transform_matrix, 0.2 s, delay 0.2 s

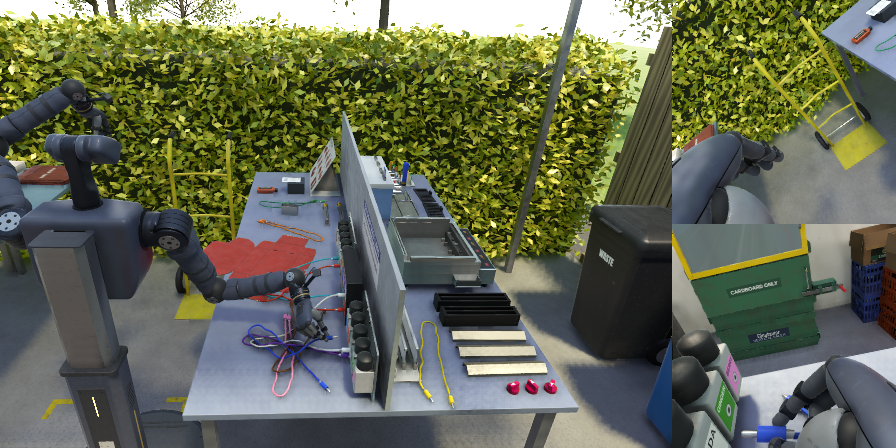R -43 -698 116, -27 -68 -68, -93 37 0, 0, tips 11 36 124, 17 57 125, 7 44 63, -10 42 57, -22 42 51. L 530 143 589, 0 0 -100, -100 0 0, 96, tips 15 12 123, 21 -106 124, 4 -106 125, -13 -107 122, -28 -104 102. Base. Camera -1145 -632 1081, 89 -7 -45, -6 -100 4
right matrix: -0.254 -0.929 -0.271 -0.043 -0.628 0.371 -0.685 -0.698 0.736 -0.004 -0.677 0.116; gripper: 0.000; thumb: 0.011 0.036 0.124; index: 0.017 0.057 0.125; middle: 0.007 0.044 0.063; ring: -0.010 0.042 0.057; little: -0.022 0.042 0.051
left matrix: 0.000 -1.000 -0.001 0.530 -1.000 0.000 0.000 0.143 0.000 0.001 -1.000 0.589; gripper: 0.096; thumb: 0.015 0.012 0.123; index: 0.021 -0.106 0.124; middle: 0.004 -0.106 0.125; ring: -0.013 -0.107 0.122; little: -0.028 -0.104 0.102
base: 0.000 0.000 0.000

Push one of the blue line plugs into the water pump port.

right matrix: -0.079 -0.994 -0.081 0.031 -0.689 0.113 -0.716 -0.713 0.721 -0.001 -0.693 0.123; thumb: 0.022 0.069 0.108; index: 0.023 0.025 0.108; ring: -0.010 0.043 0.056; little: -0.021 0.042 0.051
left matrix: 0.000 -1.000 -0.001 0.530 -1.000 0.000 -0.001 0.143 0.001 0.001 -1.000 0.589
